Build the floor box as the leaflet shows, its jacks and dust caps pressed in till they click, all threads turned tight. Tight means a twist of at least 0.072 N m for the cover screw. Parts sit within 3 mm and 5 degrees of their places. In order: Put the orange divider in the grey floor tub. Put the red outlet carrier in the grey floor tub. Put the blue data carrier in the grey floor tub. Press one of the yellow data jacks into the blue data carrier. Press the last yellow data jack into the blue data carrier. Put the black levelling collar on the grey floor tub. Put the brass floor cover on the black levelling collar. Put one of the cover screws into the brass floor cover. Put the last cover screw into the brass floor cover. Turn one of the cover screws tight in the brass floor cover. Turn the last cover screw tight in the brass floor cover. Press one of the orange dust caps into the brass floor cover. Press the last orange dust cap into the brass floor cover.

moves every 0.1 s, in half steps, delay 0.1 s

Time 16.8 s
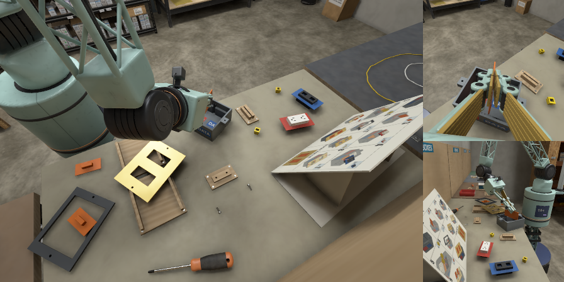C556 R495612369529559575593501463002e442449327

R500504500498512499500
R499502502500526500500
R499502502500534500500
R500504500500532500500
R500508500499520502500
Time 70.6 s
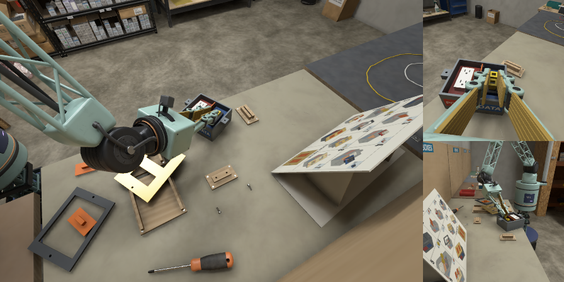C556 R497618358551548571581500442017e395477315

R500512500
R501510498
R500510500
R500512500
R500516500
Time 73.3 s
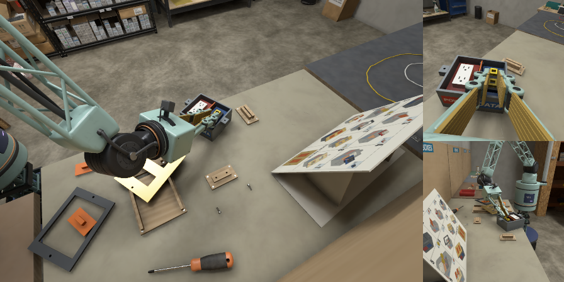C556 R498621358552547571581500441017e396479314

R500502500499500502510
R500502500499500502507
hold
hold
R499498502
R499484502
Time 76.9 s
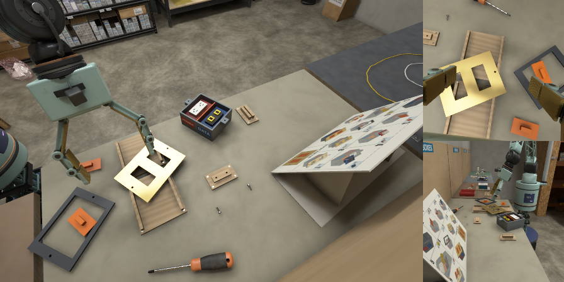C556 R438613308519589459409500458156e363436346

R419504436461576502500
R424508437460572501500
R430516443461564502500
R440532452468546502500
R453544462477528502500
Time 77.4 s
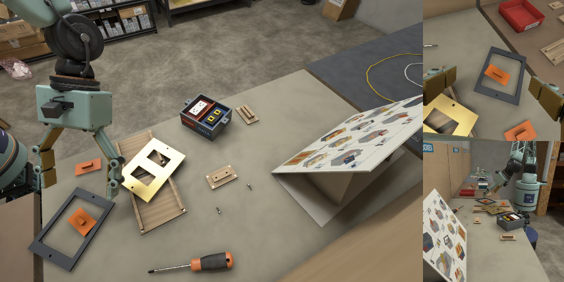C556 R417615292483573434403498523156e377448349

R470540477486514503500
R484530488
R493516496497500501500
hold
hold
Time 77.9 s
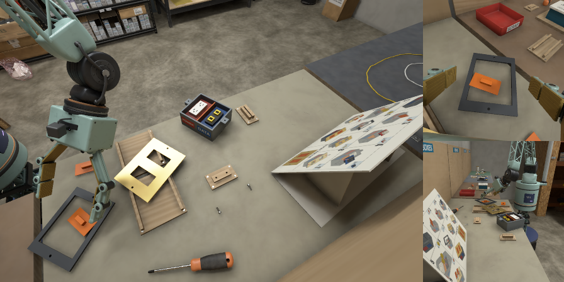C556 R410624286473566430407500536156e387459347

R500502500
R498508492
R494516482
R488528469
R488536462
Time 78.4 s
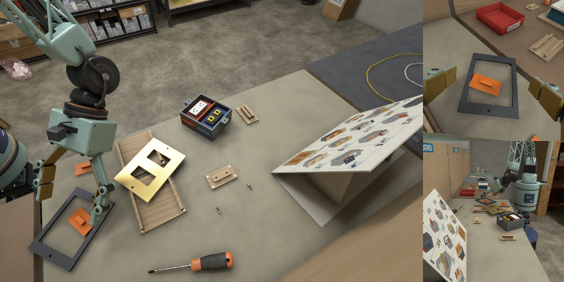C556 R409626285473566429407500536156e388461346

R491536469
R494530482
R497522493
R498518499
R500510500
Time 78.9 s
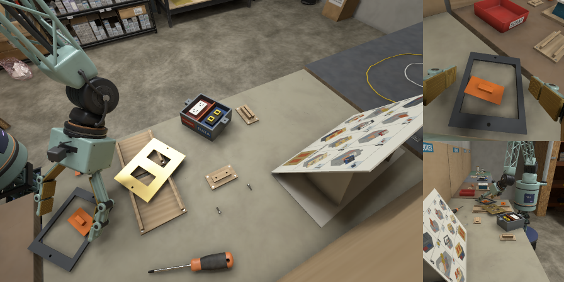C556 R407634278473565430407500536156e393467341

R500504500
hold
R500500500502498501465
hold
R500500500500500500500
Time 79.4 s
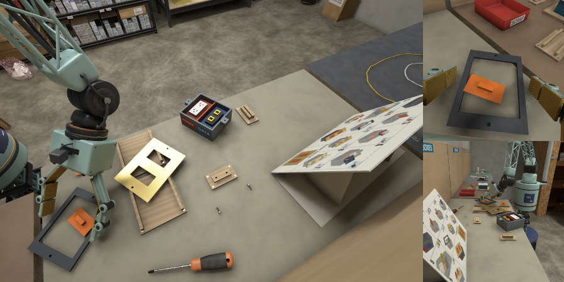C556 R407635278473566429406500535156e393468341

R499500502
hold
hold
hold
hold
R507498497
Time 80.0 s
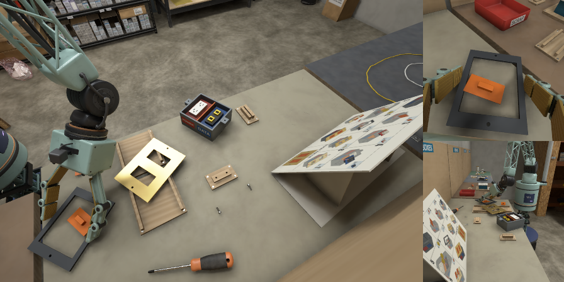C556 R407635278473566430406500535135e393467341

R513494494
R516482493
R515464495
R509440496
R508422502
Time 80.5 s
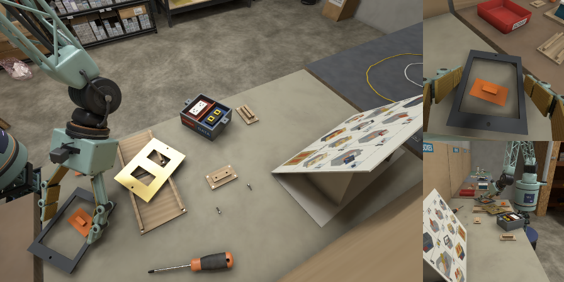C556 R410631277473566430406499535135e391465340

R522414525500490500500
R545420549498480499500
R565446573497472501500
R580478584497466501500
R584496592497462501500
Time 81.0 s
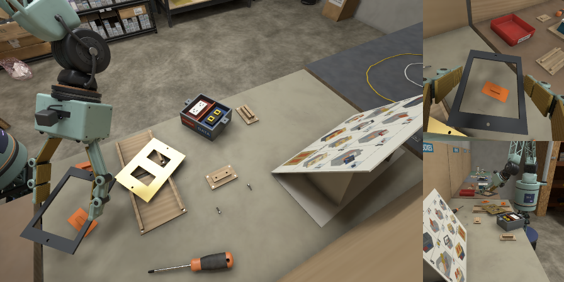C556 R419612286483567427403500523135e379450349

R583500594498462499500
R583502594501460498500
R584504592503460499500
R585502595503460499500
R586502593502462497500
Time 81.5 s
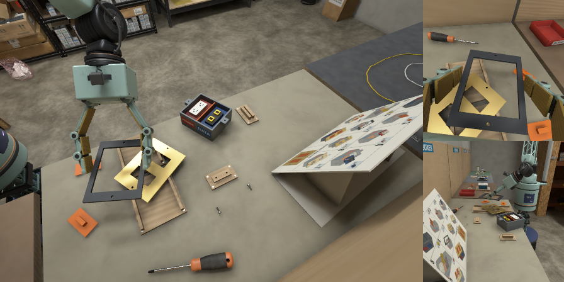C556 R441611310508565425401499489135e380452367

R586502593502460497500
R584502592502460497500
R583500594504460498500
R585500595503458499500
R585500595503458499500
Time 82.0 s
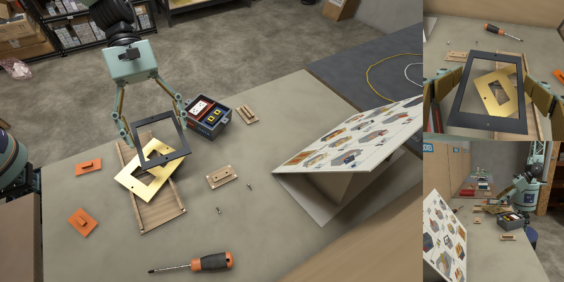C556 R464611335533565432410499456135e379454379

R585502595502460497500
R585502595502460497500
R581502590504460498500
R571502579504464498500
R557504563504470498500
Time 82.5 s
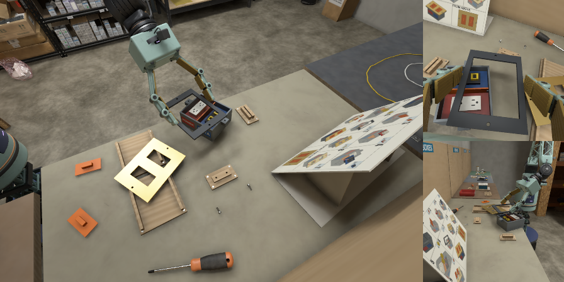C556 R487611360553566446430498428135e380457387

R535514538504480498500
R513522513
R504518500
R499510497
hold
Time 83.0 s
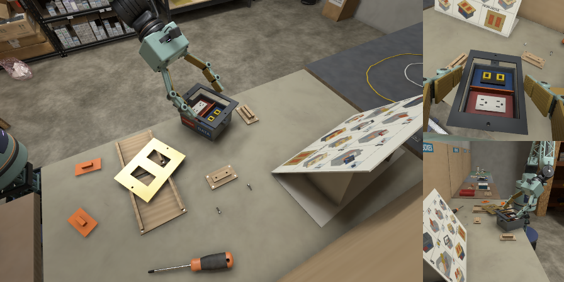C556 R495614369561566456441500419135e382459388

hold
hold
R500504500
R500508500
R501510498
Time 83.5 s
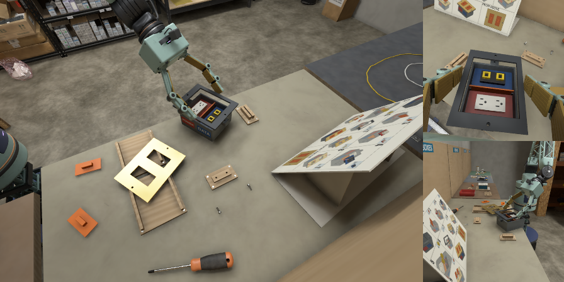C556 R495615369561566456441500419135e382459388

R501508498498498499500
R500508500
R500508500
R500508500
R500508500
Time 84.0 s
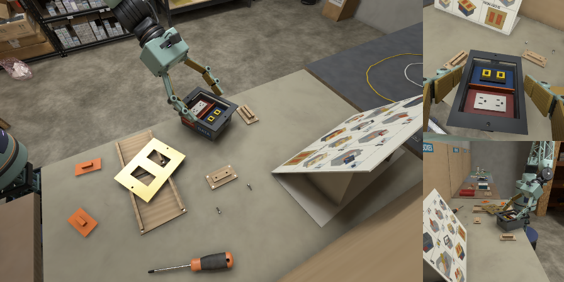C556 R495618369562565456442500419135e384461388

R500508500
R500508500
R500508500
R500508500
R500508500
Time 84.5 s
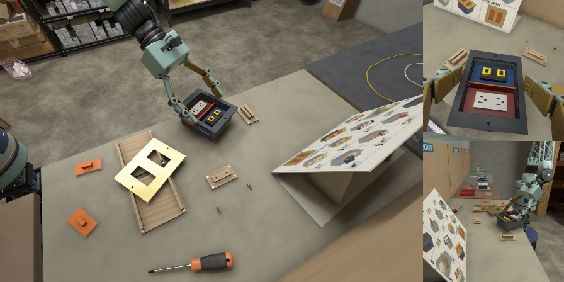C556 R495620369562565456442500419135e385463388

R500508500
hold
hold
R500500500500500500500
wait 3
R500500500500500500511
hold
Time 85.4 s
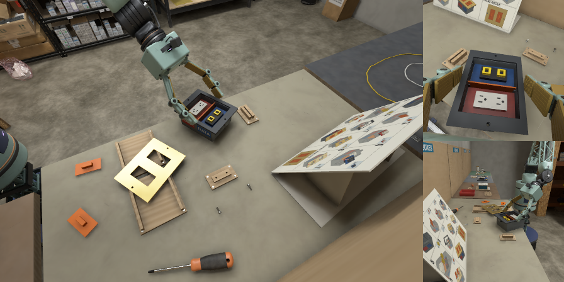C556 R495620369562565456442500419135e385463389

hold
hold
R500496500
R500484500
R494470491500494507500
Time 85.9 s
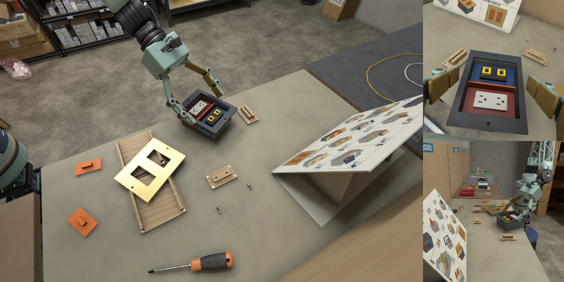C556 R495620369562565456442500419146e385463389

R481464474502480520500
R468466457504468528500
R462480451506462529500
R463494454507460528500
R463502454508460526510
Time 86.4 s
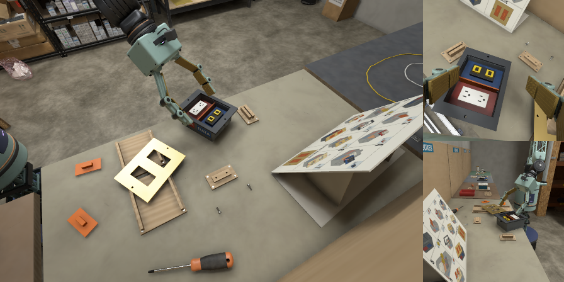C556 R489613361558575468460492409146e377450375

R466502456508462521500
R467502458508466517500
R469502462508466514500
R466502463507468511500
R468504464508470510500
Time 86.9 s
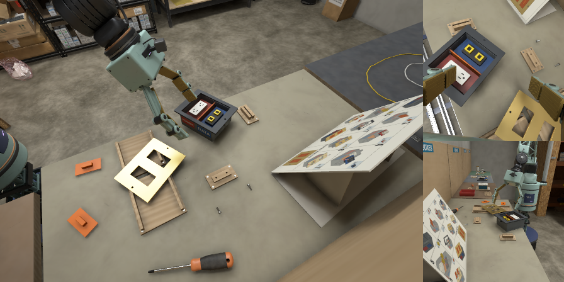C556 R481612351551585491495493400156e371443356

R472504469507474507500
R477506472508478502500
R478506475508478502500
R479502473507476500500
R476502471509474501500
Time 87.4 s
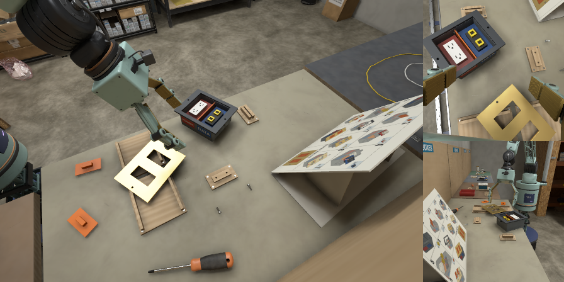C556 R474613343547588508518499402156e368441342

R469502462512468500500
R462502451514460497500
R456502445518454490500
R453502443521452485500
R452502437521452480500
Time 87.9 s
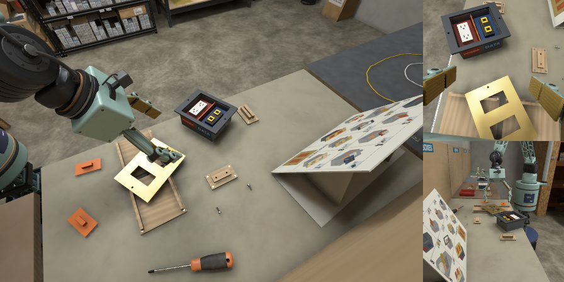C556 R465613332544584531549506413156e367442323

R450504436523452474500
R450508436526456469500
R452516440524464468500
R457522448522472471500
R472528466515484483500
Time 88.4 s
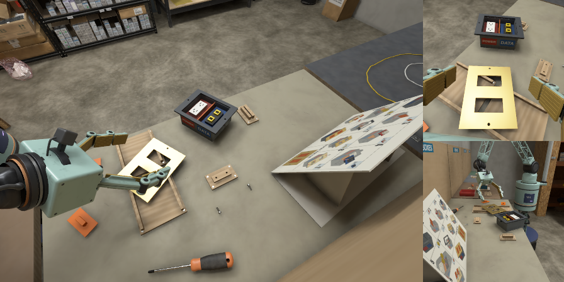C556 R452614316544565562580503441156e367455291

R486530480
R493518496
R497508498499500502500
hold
hold
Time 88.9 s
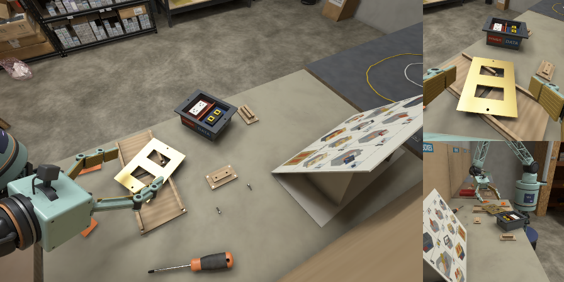C556 R448619311544557570585500447156e369464280

R505508508
R508516517
R515528528
R518534535
R518536532
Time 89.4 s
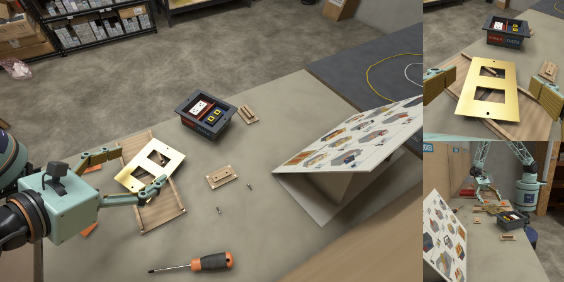C556 R450622314544557569585500447156e372466282

R511532523
R505524510
R502518504
R500510500
hold
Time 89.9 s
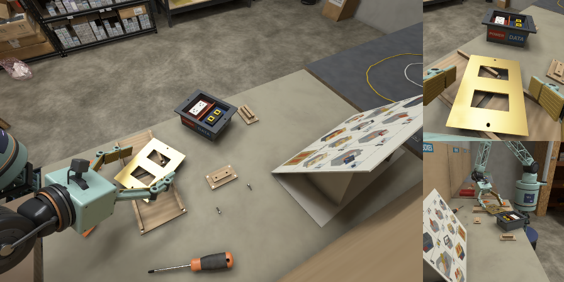C556 R453630319544557569585500447156e378472283

hold
R500500500497500501465
hold
R500500500500500500500
hold
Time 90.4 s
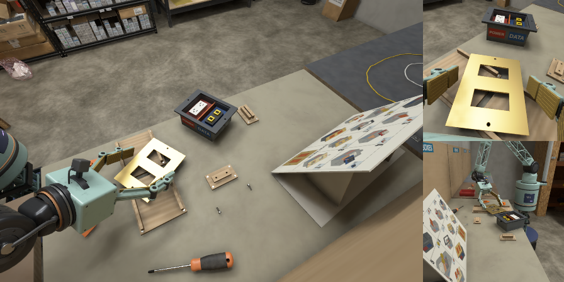C556 R453630319544558569585500447142e378472284

hold
hold
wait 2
R500488500
R502470501
R499440502
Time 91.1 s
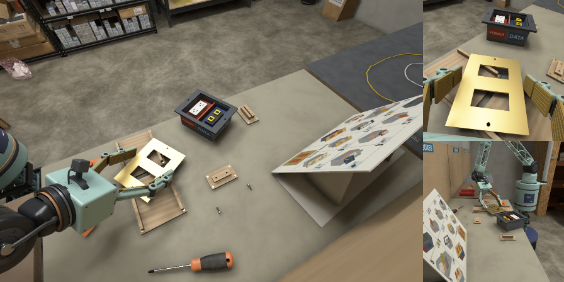C556 R453630319544558569585500447135e378471284

R499416502499502502500
R506400509495506509500
R518400520491514515500
R532424536483526525500
R537454546477536530500
